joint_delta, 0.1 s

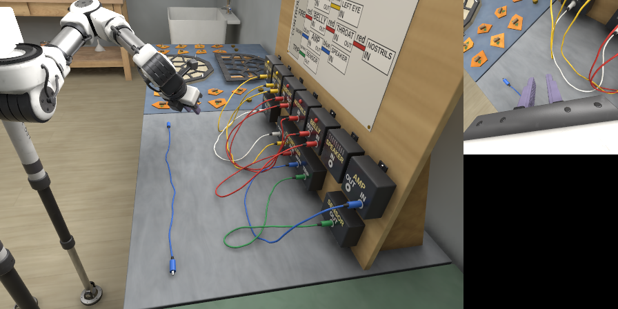R joints -78 107 86 140 -67 -97 -116, 633 148 132, 39 51 -76, 80 -60 0, 22. Torso joints 623. Base. Camera 574 -711 574, 18 79 -58, 98 -19 5

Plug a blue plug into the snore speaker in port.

R439522496525465478435500 B500500500
